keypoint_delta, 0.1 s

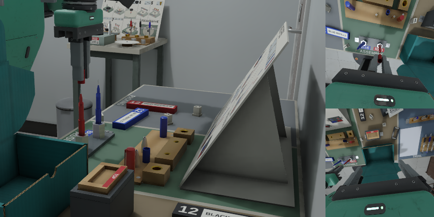R -171 16 528, 0 100 0, -24 0 -97, 110. L -153 169 790, 0 100 0, -28 0 -96, 13. Camera 1156, 1 28 96, 100 -4 0

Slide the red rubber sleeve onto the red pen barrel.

R500500500500500500500500500 L499513499501501505498501496
